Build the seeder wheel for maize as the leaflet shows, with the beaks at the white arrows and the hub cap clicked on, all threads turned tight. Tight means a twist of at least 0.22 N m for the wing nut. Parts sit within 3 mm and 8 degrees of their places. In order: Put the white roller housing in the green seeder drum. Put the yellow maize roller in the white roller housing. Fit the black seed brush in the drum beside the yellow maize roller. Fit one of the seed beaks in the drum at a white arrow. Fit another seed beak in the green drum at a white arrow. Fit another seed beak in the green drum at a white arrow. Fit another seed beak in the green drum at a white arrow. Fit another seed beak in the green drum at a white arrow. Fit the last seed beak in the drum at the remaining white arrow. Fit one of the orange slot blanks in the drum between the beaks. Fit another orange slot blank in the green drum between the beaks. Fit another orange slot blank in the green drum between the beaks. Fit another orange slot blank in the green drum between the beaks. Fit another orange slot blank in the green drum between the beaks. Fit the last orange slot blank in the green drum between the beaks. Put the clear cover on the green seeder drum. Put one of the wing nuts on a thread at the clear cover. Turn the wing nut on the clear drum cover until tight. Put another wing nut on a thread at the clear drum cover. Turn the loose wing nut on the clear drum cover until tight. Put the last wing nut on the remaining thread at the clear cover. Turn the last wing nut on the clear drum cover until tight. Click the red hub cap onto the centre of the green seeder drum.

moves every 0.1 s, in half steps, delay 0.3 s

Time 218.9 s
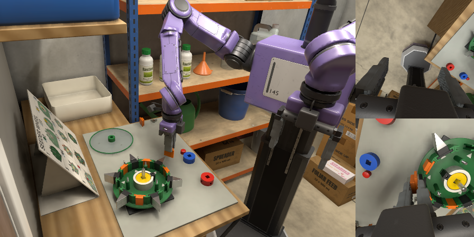C530 R503654447500600501445501417013e504544508 L570589367500600500421500561094e638517413

R492518412500626502500
R492522424498624500500
R493524436498622500500
R494526452498608500500
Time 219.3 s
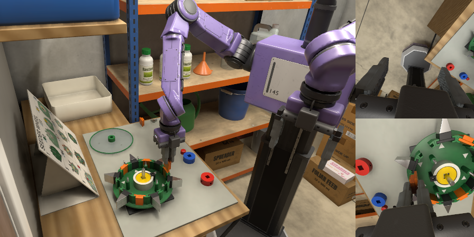C530 R502655431500600501404501471013e510543489 L570589367500600500421500561094e638517413

R495526466500590502500
R496522480500560502500
R498516490500534500500
R499510496
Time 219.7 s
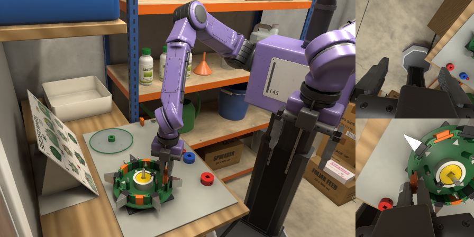C530 R501659421501600500406501534013e516544477 L570589367500600500421500561094e638517413

R500504500498506500500
R500502500
hold
hold
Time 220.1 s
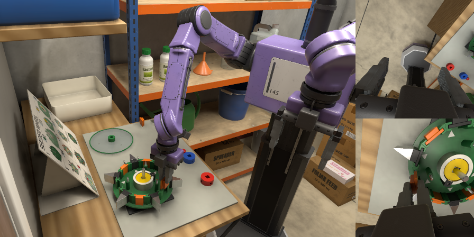C530 R501662419501600501415500553013e517545474 L570589367500600500421500561094e638517413

hold
R500500502
R501502504
R501506504
R500508502e494508501
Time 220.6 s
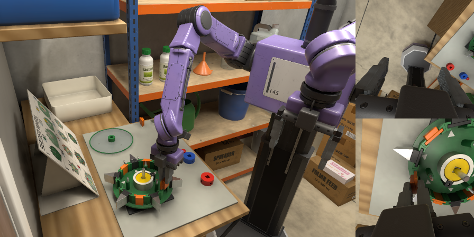C530 R501662419500600500415500553013e517545474 L570589367500600500421500561094e638517413

R500512500
R500512500
R500514500
R500514500
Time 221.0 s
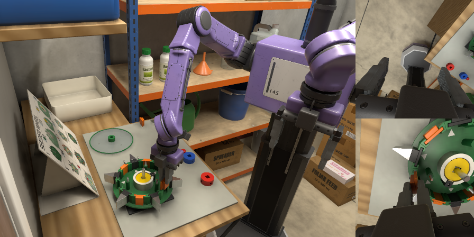C530 R501663419500600500415500553013e516546474 L570589367500600500421500561094e638517413

R500518500
R500522500
R502526500
R502528500
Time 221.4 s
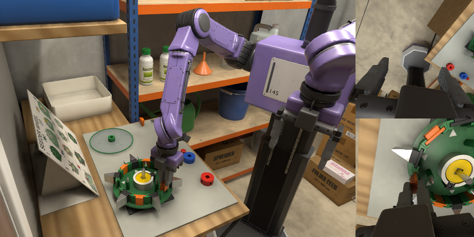C530 R501665419500600500415500553013e516548473 L570589367500600500421500561094e638517413

R500524500
R500518500
hold
R500504500
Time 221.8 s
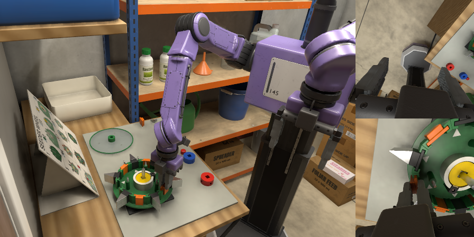C530 R501669419500600500415500553013e516550471 L570589367500600500421500561094e638517413

hold
hold
R500500500500500500510
R500500500500500500508
hold
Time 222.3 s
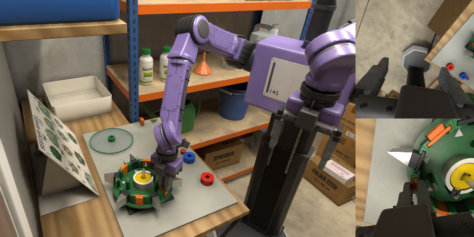C530 R501671419500600500415500553013e516551471 L570589367500600500421500561094e638517413

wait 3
R500494502
R500484502
R501470504502506500500
R498454511502518500500
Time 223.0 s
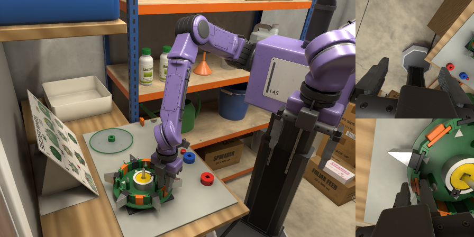C530 R501671419500600500415500553021e516551471 L570589367500600500421500561094e638517413

R496446527505542497500
R490442551507572494500
R485448573508598490500e505448544
R480458592508614488500e501450553
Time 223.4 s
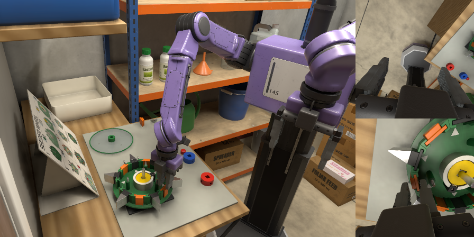C530 R501666420500600500418500558021e517546473 L570589367500600500421500561094e638517413

R479470603505622487500e494456560
R476482609505626485500
R476490609503628485503
R475496607501628485500
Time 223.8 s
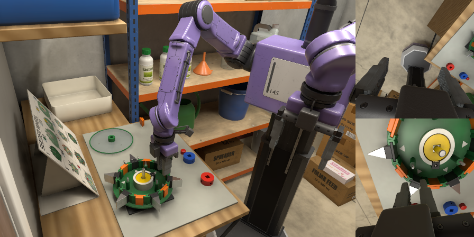C530 R498658431506600503457500590021e518538480 L570589367500600500421500561094e638517413

R475500605497628486500
R473502606495628487500
R471506606491628488500
R469508607490626490500
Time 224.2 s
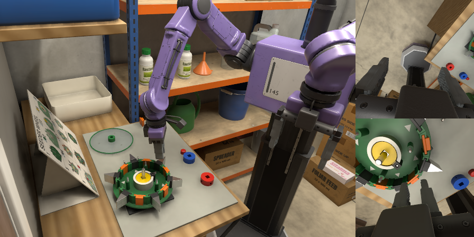C530 R494656449514599496526500597024e516533491 L570589367500600500421500561094e638517413

R469512605488626492500
R467512605487626495500
R467514605487628497500
R465516607485628499500
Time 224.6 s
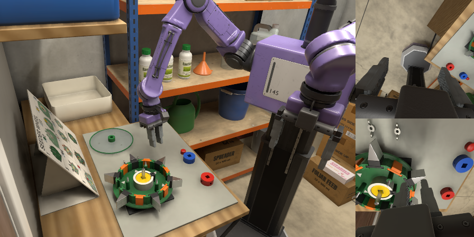C530 R489657465513597481583500556024e514531505 L570589367500600500421500561094e638517413

R464518610486628501500
R462520612487626505500
R468520601491612506500
R476516579493586506500e509518572
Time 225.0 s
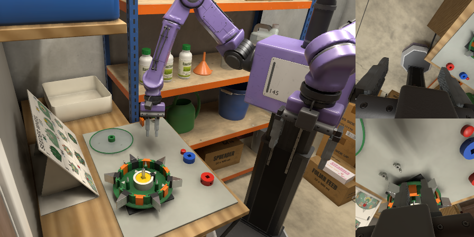C530 R484659482496595469599500489024e514531522 L570589367500600500421500561094e638517413

R483512557495562505500e505510534
R484508542497548505500e502504510
R485506536497544505500e500502502
R487506535497542505500e500502500
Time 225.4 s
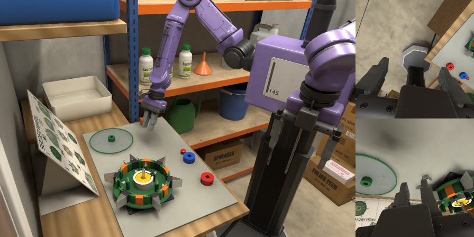C530 R479662497477593472577500436024e516534537 L570588367500600500421500561094e638517413

R486508548497552507500e498504500
R478514572496576509500e491506494
R471520596496600511500e483514489
R468524613497618515500e476520485
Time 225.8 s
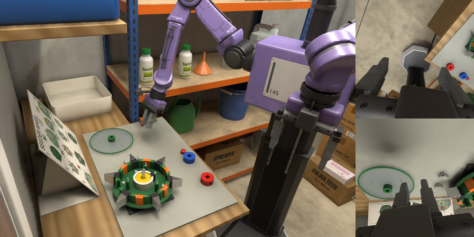C530 R476663503468592477559500419024e516534537 L570589367500600500421500561094e638517413

R468526619499626516500
R474528620503628516500
R479528615507628515500
R485526603509628514500
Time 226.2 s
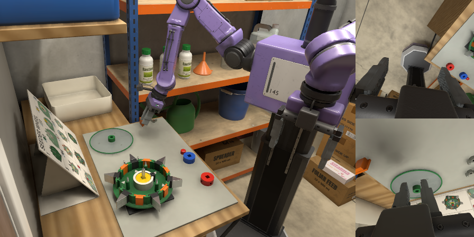C530 R472666518455589496509500400024e513537536 L570589367500600500421500561094e638517413

R492524588511622512500
R498522568510608510500
R500520549508584507500
R503516532505554503500
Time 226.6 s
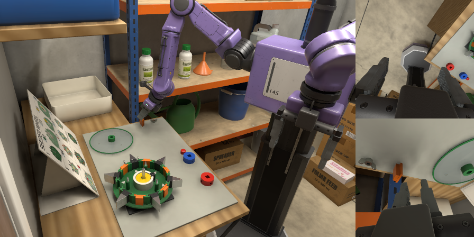C530 R468671536457585530443500418024e507544532 L570589367500600500421500561094e639517413

R500512518502530502500
hold
hold
R500500500
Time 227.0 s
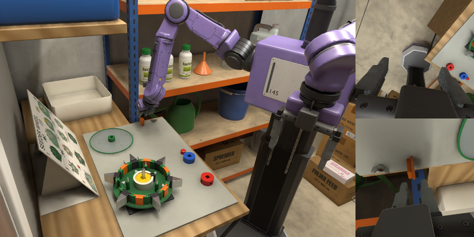C530 R468674544472582550413500451024e504549532 L570589367500600500421500561094e638517413

hold
hold
R502504500
R502510500
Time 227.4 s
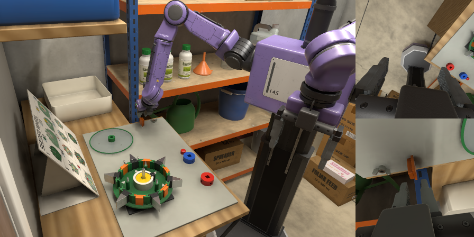C530 R468675544473582551411500454024e504550532 L570589367500600500421500561094e638517413

R502522500
R502532500
R500540500500498500500
R500542498
R500536500e489534504
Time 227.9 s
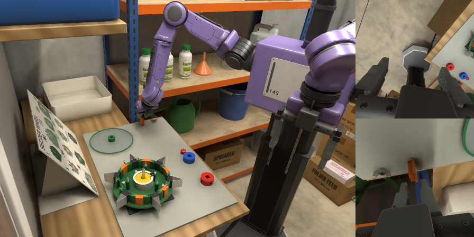C530 R468677544474582551411500454024e503553533 L570589367500600500421500561094e638517413

R500526500
hold
R502506500500500500476
hold
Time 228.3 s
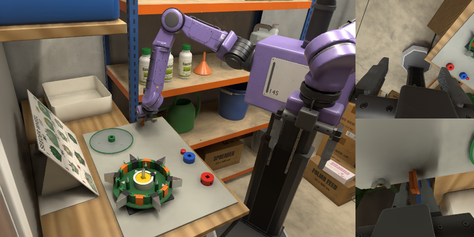C530 R468683544473582551412500453024e501558534 L570588367500600500421500561094e638517413

hold
hold
R500498498
R501492494500506500500
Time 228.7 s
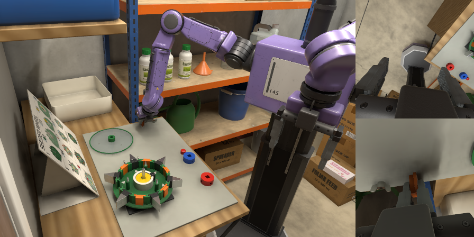C530 R468684544473582551412500453013e501559534 L570589367500600500421500561094e638517413

R505482483500514500500
R512474459500528500500
R521472432500540500500
R530476402500548500500
R535482382500552500500
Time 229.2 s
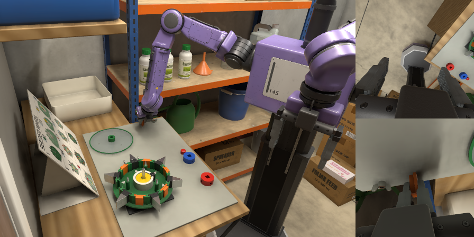C530 R469682542476582552409500459013e501558533 L570589367500600500421500561094e638517413

R536492378500554498500e481532457
R535502386500556498500
R530514410500550498500
R523524434498542498500
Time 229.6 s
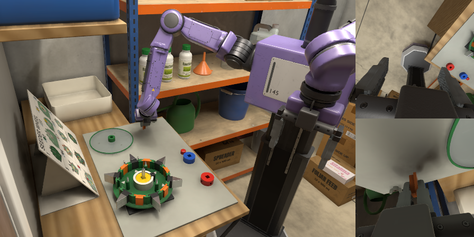C530 R473679525491581557401499485013e499560529 L570589367500600500421500561094e638517413

R514530460498528500500
R507528482498516500500
R503520493
hold
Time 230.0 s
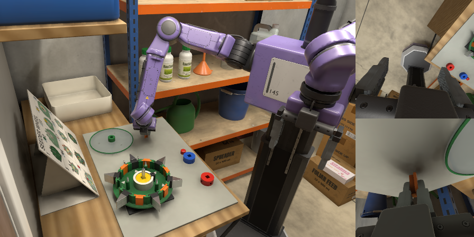C530 R477682513506581558400500509013e496567522 L570589367500600500421500561094e638517413

hold
hold
hold
R500500502500500500510
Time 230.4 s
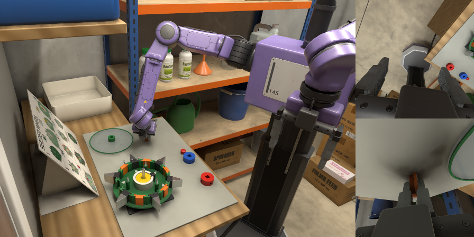C530 R478684512507582557401500512013e496569521 L570589367500600500421500561094e638517413

hold
hold
hold
R500490500500498500500
R498472500500494500500
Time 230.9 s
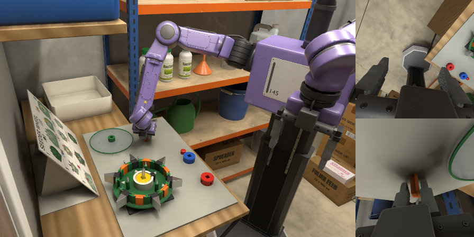C530 R478684512507582557401500512023e496569521 L570589367500600500421500561094e638517413

R498440498500486500500
R498406498500478500500
R496378499500470500500
R496364501500468500500e543394530
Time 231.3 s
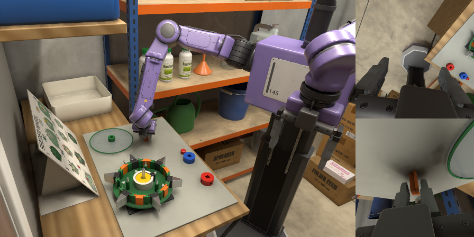C530 R477681512506582557400500509023e496566523 L570589367500600500421500561094e638517413

R496372503502470500500
R498394502502476500500
R498428502504482499500
R498460502
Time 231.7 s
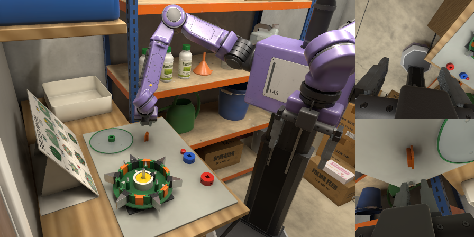C530 R477661512496583556400500493023e502551529 L570588367500600500421500561094e638517413

R498482502502496500500
hold
hold
hold
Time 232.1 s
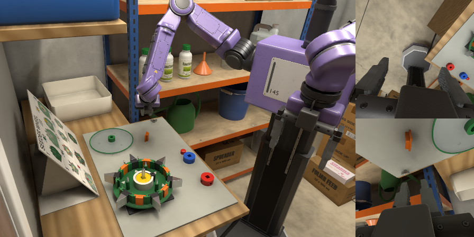C530 R476652512492582557401500485023e506543530 L570589367500600500421500561094e638517413

hold
Re505482474
Re508470449
Re513460428
Re518460419
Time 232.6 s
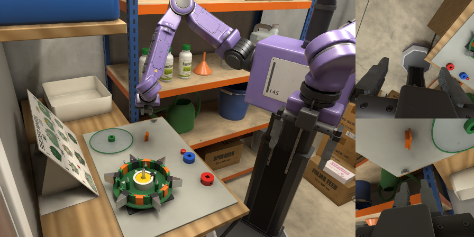C530 R477652512492582557401500485023e507543529 L570589367500600500421500561094e638517413

Re520464418
hold
Re511486463
R500500500
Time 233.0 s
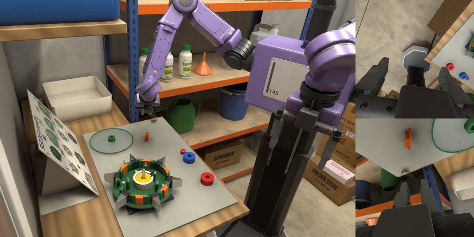C530 R476652512492582557401500485023e509536517 L570589367500600500421500561094e638517413

hold
hold
hold
R502516500487506499500
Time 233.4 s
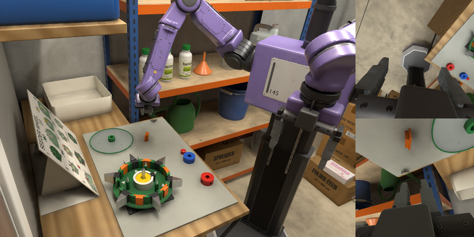C530 R476652512492582557401500485023e510535513 L570589367500600500421500561094e638517413

R504536497471514496500
R506572499446524497500
R505600497428532497500e484548620
R507614496420534498500e488552607
R505608493423534502500e491552584
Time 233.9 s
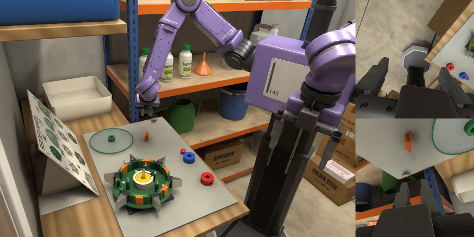C530 R477655512495586550401500489023e509537520 L570589366500600500421500561094e639517413

R503582493442526504500e493542553
R501556496464516505500e494530528
R500530498e494516509
R500514500e496508503
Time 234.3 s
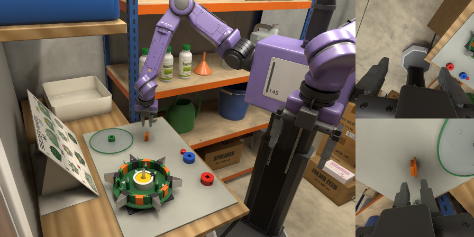C530 R478672512502599512400501507023e507545535 L570588367500600500421500561094e638517413

Re498502500
hold
hold
hold
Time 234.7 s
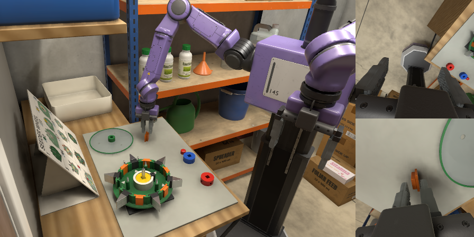C530 R478677511500600501401500512023e506547536 L570589367500600500421500561094e638517413

R500502500500502500500
R500506500498504500500e496502491
R500514502498506500500e493506485
R500518502e490508482
R500520502e489512486
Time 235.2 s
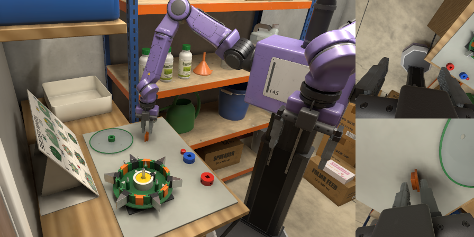C530 R478678511500600500401500513023e506548536 L570589367500600500421500561094e638517413

R500516500
hold
R500504500500500500477
hold
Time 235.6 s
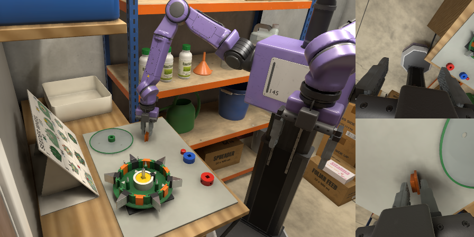C530 R477680511500600500401500515023e504549533 L570589367500600500421500561094e638517413

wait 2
R500498500500498500500
R500492498500488500500
R501482494500472500500
R498468480500444500500
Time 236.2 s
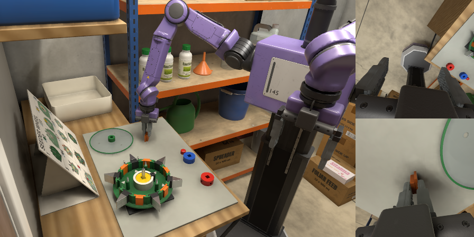C530 R477681511500600500401500515013e504549533 L570589367500600500421500561094e638517413

R495456464500416500500
R490446441500394500500e511476494
R485442419500382500500e507478484
R481442400500378500500
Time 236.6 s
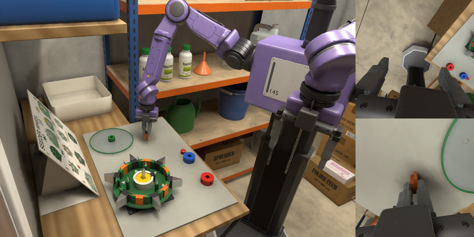C530 R477678510500600500400500497013e506547535 L570589367500600500421500561094e638517413

R479444388500376500500
R477448382500374500500
R479454382500374500500
R479458380500374500500e481518457
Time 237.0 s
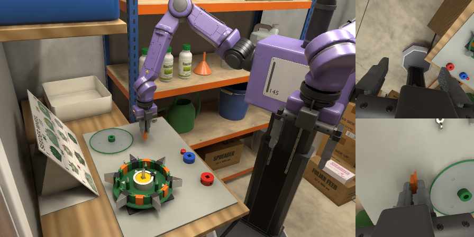C530 R475669497500600500422500438013e506545532 L570589367500600500421500561094e638517413

R478462378500374500500e481516447
R478464376498374500500e481518437
R478468374498374500500e481520430
R478470374498374500500e484520424
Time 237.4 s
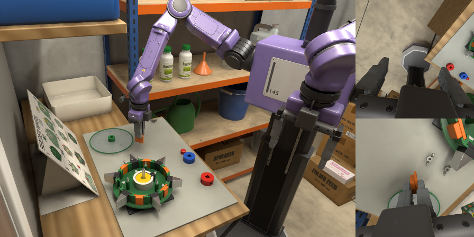C530 R471662478500600501479501402013e503547526 L570589367500600500421500561094e638517413

R478474374498374500500
R477480372498374498500
R477484372498374498500
R477492372498374500500
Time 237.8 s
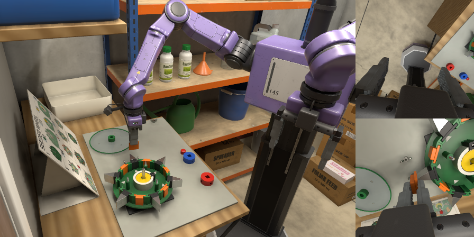C530 R468657459500600501547501412013e501551514 L570589367500600500421500561094e638517413

R478498376498374500500
R481510388498374500500
R484518403498376500500
R487530427498390500500
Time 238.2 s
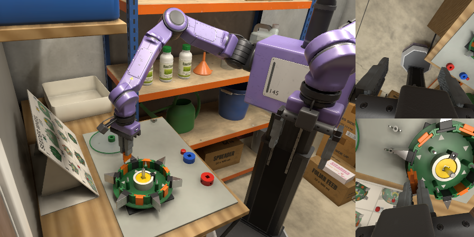C530 R464654438500600501592500462013e500557499 L570589367500600500421500561094e638517413

R489536449498408500500
R492534473498438502500
R495526487498464502500
hold
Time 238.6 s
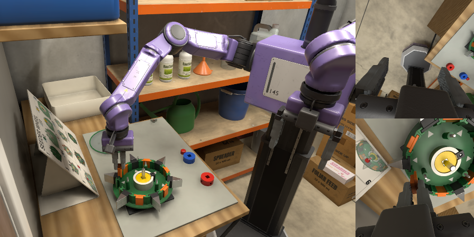C530 R462657423501600501597499526013e501566487 L570589367500600500421500561094e638517413

hold
R500502500500498500500
hold
hold
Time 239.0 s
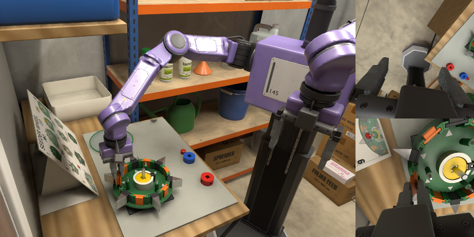C530 R461661421500600500589500546013e501569485 L570589367500600500421500561094e638517413

hold
R500502500500498500500
R500504500500496500500
R500508500
R500510500
